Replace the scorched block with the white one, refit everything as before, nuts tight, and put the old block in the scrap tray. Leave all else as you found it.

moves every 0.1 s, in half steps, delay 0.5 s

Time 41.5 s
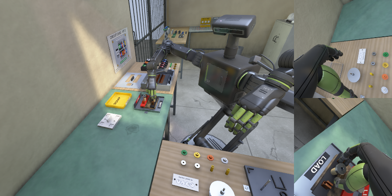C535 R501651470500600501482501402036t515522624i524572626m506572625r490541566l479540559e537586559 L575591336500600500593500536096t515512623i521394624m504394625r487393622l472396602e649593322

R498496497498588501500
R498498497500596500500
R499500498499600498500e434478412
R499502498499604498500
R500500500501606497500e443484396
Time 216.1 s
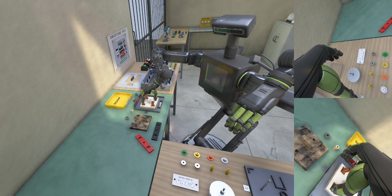C535 R492642444497600508400497503065t515507624i524589626m506585625r490540566l479539560e513590518 L575591337500600500593500536096t515512623i521394624m504394625r487393622l472396602e649593323

R471530403497472499500i500497500m500498500
R470536406497472499500t500507499i499496499m500496499r500500498l500500498
R471546412496472500500t500501500i500500499m500501500r499500500l500501500
R475556421496472500500i500501500m500501500l500500501
R484558447497472499500r500500501l500500501
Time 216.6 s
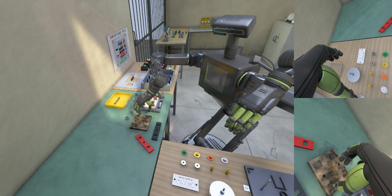C535 R483645415498600506403499477046t515516624i524577626m506576625r490540566l479539560e511592498 L575591336500600500593500536096t515512623i521394624m504394625r487393622l472396602e649593323

R492552472497474499500e509530476
R498530492497484499500
hold
hold
R501498502
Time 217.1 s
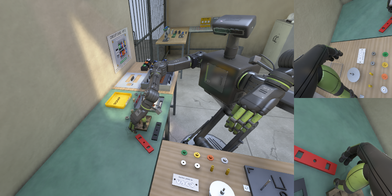C535 R475657391498600504412500452042t515519624i524575625m506575625r490540566l479539560e515601478 L575592336500600500593500536096t515512623i521394624m504394625r487393622l472396602e649593323

hold
R501500502
R501502502
R501506502
R501508502500498500500
R501508502
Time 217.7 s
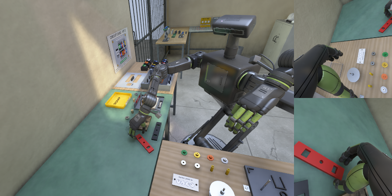C535 R474663388499600502418500443043t515518624i524575625m506575625r490540566l479539560e516605476 L575591337500600500593500536096t515512623i521394624m504394625r487393622l472396602e649593323

R500508504
R500508504500498500500
R502508503
R501508502
R501508502500498500500
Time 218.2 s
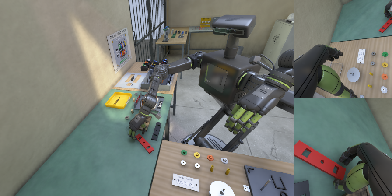C535 R474665388499600503418500443043t515518624i524575625m506575625r490540566l479539560e516606475 L575591336500600500593500536096t515512623i521394624m504394625r487393622l472396602e649593323

R501506502
R502498503500500500500i500501500
hold
Ri500501500
hold
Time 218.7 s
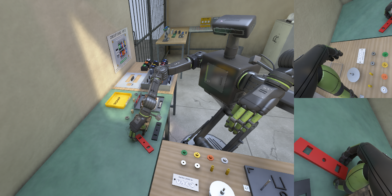C535 R474668388499600503419501442043t515518624i524575625m506575625r490540566l479539560e516608475 L575591336500600500593500536096t515512623i521394624m504394625r487393622l472396602e649593323

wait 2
Rt500505500i500496500m500495500
hold
Rt500505500m500495500
Rt500505500i500495500m500495500
Rm500495500
Rt500501500i500496500m500499500
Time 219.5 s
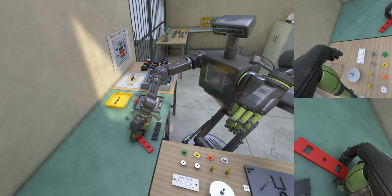C535 R474668388499600503419501441043t515518624i524576625m506575625r490540566l479539560e516608475 L575591336500600500593500536096t515512623i521394624m504394625r487393622l472396602e649593323

R501498502t500500499i500498500m500501500
Rt500509498i500497499m500496498r500500499l500500499
Rt501519495i499493498m500491497r500500497l500500497
Rt502527493i499489497m500487496l501500497
R502494503497498499500t502525493r500500497
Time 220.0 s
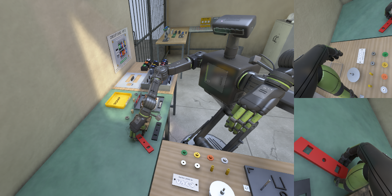C535 R474668388499600503419501441033t515523625i524570625m506570625r490540566l479539560e516608475 L575591336500600500593500536096t515512623i521394624m504394625r487393622l472396602e649593323

R500482504492498495500i499489497m499488496r500500497l501501497
R500466507491504494500t502523493m499487495
R499448514493512497500r500500497
R504438526497516499500r500500497l500500498
R506436543500518500500
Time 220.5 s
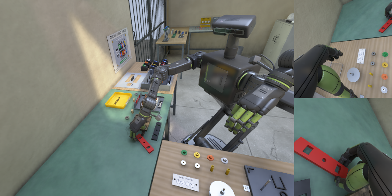C535 R474668388499600503419501441029t515525624i524569625m507569625r490540564l479539557e516608475 L575591336500600500593500536096t515512623i521394624m504394625r487393622l472396602e649593323

R508440559500518500500e487462551
R509448572499518498500m499488496r500501498l500501498e487466559
R511456578501518497500e491472562
R509462579502518499500e495476560
R510470581500518500500r499501499l500501499e498482565
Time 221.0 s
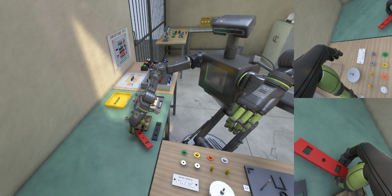C535 R475658391501600498415500447029t515525624i524569625m506568625r490540560l479540554e514604481 L575591336500600500593500536096t515512623i521394624m504394625r487393622l472396602e649593323

R511472583500518500500e500486566
R512476584502518499500e504486563
R511478587501518497500r500502499e508484566
R511482587501520497500
R511484587500520500500
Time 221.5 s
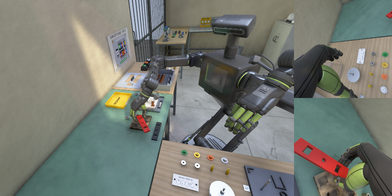C535 R477645410501600497407500463029t515525624i524569625m506568625r491541557l479541551e511595497 L575592337500600500593500536096t515512623i521394624m504394625r487393622l472396602e650593323

R510488585500518500500
R510490585500518500500
R511492587502518499500
R511494587502518499500e527498566
R511498587500518500500e531496565
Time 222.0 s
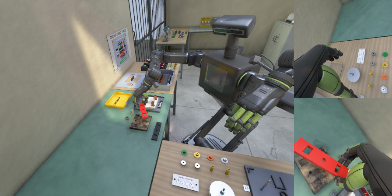C535 R480639433501600497402500480029t515525624i524569625m506568625r490543556l478542551e513591517 L575591337500600500593500536096t515512623i521394624m504394625r487393622l472396602e649593323

R511502587500518500500
R511504587502518499500
R510510585502518499500
R510516581500518500500
R510524569500518500500
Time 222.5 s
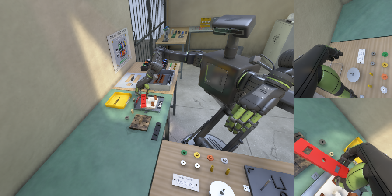C535 R483637456500600497400500498029t515525624i524569625m506568625r490543556l478542551e519591535 L575591336500600500593500536096t515512623i521394624m504394625r487393622l472396602e649593323

R509528553500518500500
R506528532500520500500
R501524513499516498500
R499516503500508500500
R501510502
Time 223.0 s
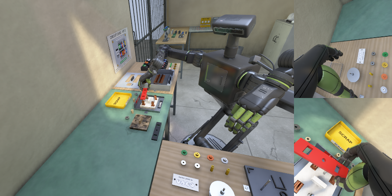C535 R485640479499600497401500515029t515525624i524569625m506568625r490543556l478542551e529594552 L575591337500600500593500536096t515512623i521394624m504394625r487393622l472396602e650593323

R503508501
hold
hold
R500498500
hold
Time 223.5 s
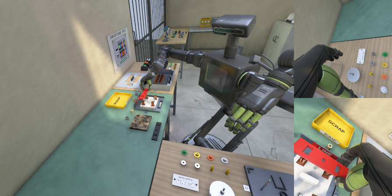C535 R486647487499600497404500529029t515525624i524569625m506568625r490543556l478542551e532597556 L575591337500600500593500536096t515512623i521394624m504394625r487393622l472396602e650593323

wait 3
R501500502
R501504502499498498500
R500504500501498497500
R500504500502498499500
R500506500
R501508502
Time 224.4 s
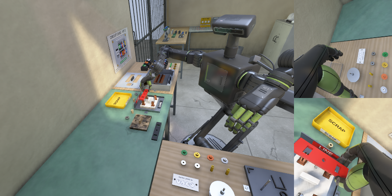C535 R486648487499600497404500529029t515525624i524569625m506568625r490543556l478542551e532597555 L575591337500600500593500536096t515512623i521394624m504394625r487393622l472396602e650593323

R501508502
R501508502
R501508502
R501508502
R501508502t503523493i498488497
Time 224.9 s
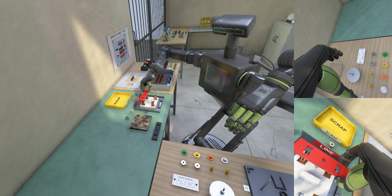C535 R486650487500600498404501528029t515525624i524569625m506568625r490543556l478542551e532598555 L575591337500600500593500536096t515512623i521394624m504394625r487393622l472396602e650593323

R501510502
R503510501e497496499
R501508502
R501508502
R501510502
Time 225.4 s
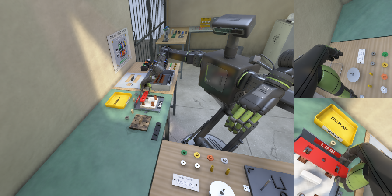C535 R486653487500600498404501528029t515525624i524569625m506568625r490543556l478542551e532599555 L575591337500600500593500536096t515512623i521394624m504394625r487393622l472396602e650593323

R501510502
R501508502
R501508502
R501508502
R501510502
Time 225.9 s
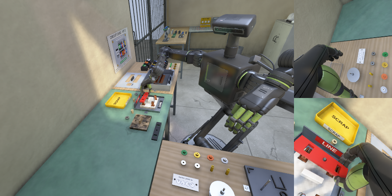C535 R486655487500600498404501528029t516525624i523568625m506568625r490543556l478542551e531599555 L575591337500600500593500536096t515512623i521394624m504394625r487393622l472396602e650593323

R501510502
R501508502
R501508502t501524493
R501510502
R501510502
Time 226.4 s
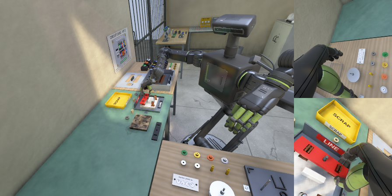C535 R486658487500600498404501528029t516525624i523569625m506568625r490543556l478542551e531600555 L575591337500600500593500536096t515512623i521394624m504394625r487393622l472396602e650593323

R501508502
R501506502
R501504502
hold
hold
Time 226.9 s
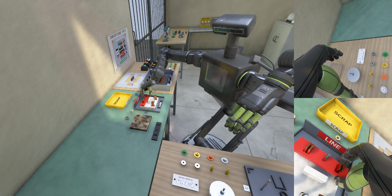C535 R486661487500600498404501528029t516525624i523569625m506568625r490543556l478542551e531601555 L575591337500600500593500536096t515512623i521394624m504394625r487393622l472396602e650593323

Rt501520494i499490497m500490496
R501500502t500509498i500496499m500496499
Rt500499500i500501500m500501500
R501494502t500497500i500503500m500503500
R501482502t500496500i500505500m500505500
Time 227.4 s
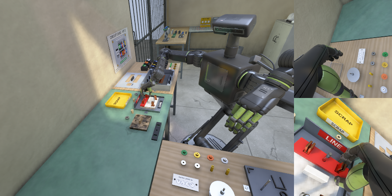C535 R486663487500600498404501528029t515524624i523569625m506568625r490543556l478542551e531601554 L575591337500600500593500536096t515512623i521394624m504394625r487393622l472396602e650593323

R501466502t500494500i500507500m500507500r500499504l500499503
R501450502i500504500m500505500
R502440499t500497500r500498507l501498506
R501428494r500500504l500499504
R504416488r500501503l500500503e493466488
R509412473502500499500r500500502l500500502
R513414457t500501500
R516424438
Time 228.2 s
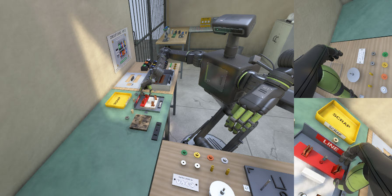C535 R486656487500600498404501528043t515518624i523576625m506575625r490542559l478541553e532600555 L575591337500600500593500536096t515512623i521394624m504394625r487393622l472396602e650593323

R518438426r500499501l500500501
R522454414r500499502e459460417
R523468408502500499500e466446411
R526482404e474444408
R526494404l501499501e482448406
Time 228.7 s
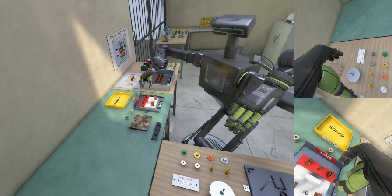C535 R488634481500600498404501528044t515517624i523576625m506576625r490541564l478540558e528591550 L575591337500600500593500536096t515512623i521394624m504394625r487393622l472396602e649593323

R527506406500498500500e490452403
R525516407e491470402
R525528412500500500500e491496402
R525540414e492514404
R522552421e495524412
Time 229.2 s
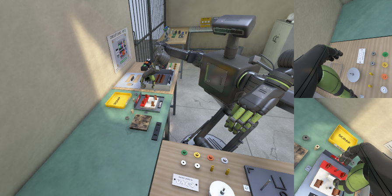C535 R493623460501600500404501528043t515518624i523576625m506576625r490540566l478540559e518579527 L575591337500600500593500536096t515512623i521394624m504394625r487393622l472396602e649593323

R520560429500500500500
R518570437
R517578447
R514586461500500500500
R509588473
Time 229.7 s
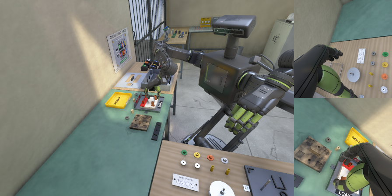C535 R500629431500600501404500528043t515518624i523576625m506576625r490540566l479539560e515574500 L575592336500600500593500536096t515512623i521394624m504394625r487393622l472396602e649593323

R505574485
R502554496500500500500
R503528501
hold
hold
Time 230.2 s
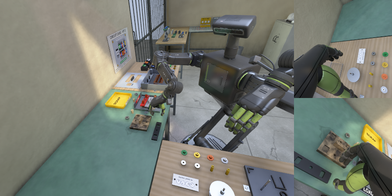C535 R504647415500600502404500528043t515518624i523576625m506576625r490540566l479539560e515585480 L575591336500600500593500536096t515512623i521394624m504394625r487393622l472396602e649593323

hold
R500500504
R500504504
R500508504
R500508504
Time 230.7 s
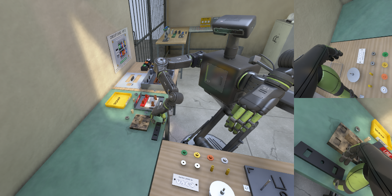C535 R505663412501600502404500528043t515518624i523576625m506576625r490540566l479539560e515594476 L575591337500600500593500536096t515512623i521394624m504394625r487393622l472396602e649593323

R500508504
R501508502
R501508502
R501508502
R502508503
R502508503
